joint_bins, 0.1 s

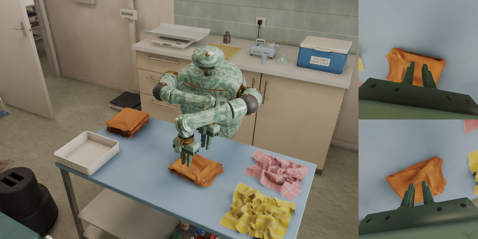R joints 123 -15 -89 71 -121 112 -114, 489 153 111, 15 0 -99, 28 96 4, 20. L joints 132 18 -117 72 -91 97 9, 627 122 97, 0 1 -100, -13 -99 -1, 20. Torso joints 166. Base. Camera 1594 642 1001, -74 -42 -52, -49 87 -2

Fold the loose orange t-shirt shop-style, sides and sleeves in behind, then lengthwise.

128 130 129 132 126 128 138 46 128 127 128 127 128 128 128 46 128 128 128 128
